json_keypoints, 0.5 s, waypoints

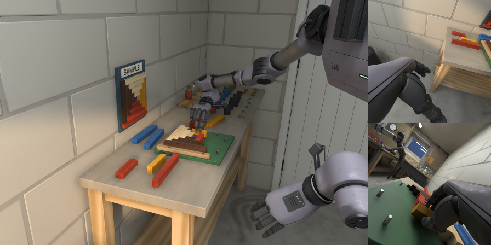R 358 -535 889, 23 51 -83, 35 76 55, 21, tips 15 28 124, 22 63 126, 5 64 125, -12 43 55, -28 40 51. L 236 68 930, -19 -63 -75, -96 -5 28, 96, tips 15 12 123, 26 -105 124, 5 -106 125, -16 -106 122, -40 -102 103. Base. Camera 514 675 1387, -7 -93 -36, -100 6 2
{"right": {"points": [330.6, -595.5, 989.1, 350.6, -550.1, 878.0, 364.8, -519.3, 900.5], "thumb": [14.5, 28.1, 124.4], "index": [21.9, 63.4, 125.7], "middle": [5.0, 64.1, 125.0], "ring": [-11.8, 42.9, 55.3], "little": [-27.7, 40.0, 51.0]}, "left": {"points": [258.9, 144.3, 1019.6, 180.9, 65.1, 946.1, 291.9, 71.4, 913.0], "thumb": [15.0, 12.0, 123.1], "index": [25.9, -105.4, 124.4], "middle": [5.0, -106.2, 125.3], "ring": [-16.1, -106.3, 121.7], "little": [-39.7, -102.0, 103.2]}, "base": [0.0, 0.0, 0.000]}

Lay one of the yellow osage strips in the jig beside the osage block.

{"right": {"points": [339.0, -575.6, 990.8, 356.6, -536.4, 875.5, 375.6, -495.0, 905.3], "thumb": [14.5, 21.5, 124.4], "index": [22.9, 72.0, 125.8], "middle": [5.0, 70.6, 125.1], "ring": [-11.8, 39.7, 62.1], "little": [-26.7, 37.8, 56.2]}, "base": [0.0, 0.1, 0.000]}
